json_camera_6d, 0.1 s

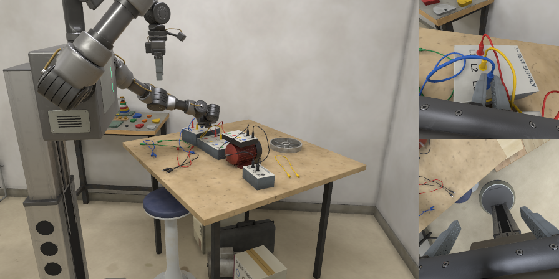R -180 -237 1217, 0 94 34, 10 33 -94, 110. L -44 -88 2000, -30 28 91, 93 -12 34, 10. Base. Camera 709, 0 -94 -34
{"right": {"position": [-0.180, -0.237, 1.217], "rotation": [0.995, -0.037, 0.096, 0.103, 0.334, -0.937], "gripper": 0.110}, "left": {"position": [-0.044, -0.088, 2.000], "rotation": [-0.209, -0.951, 0.227, 0.932, -0.124, 0.341], "gripper": 0.010}, "base": [0.000, 0.000, 0.000]}

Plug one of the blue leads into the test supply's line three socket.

{"right": {"position": [-0.180, -0.237, 1.217], "rotation": [0.995, -0.036, 0.096, 0.103, 0.334, -0.937], "gripper": 0.110}, "left": {"position": [-0.043, -0.083, 2.003], "rotation": [-0.209, -0.951, 0.227, 0.932, -0.123, 0.341], "gripper": 0.000}, "base": [0.000, 0.000, 0.000]}
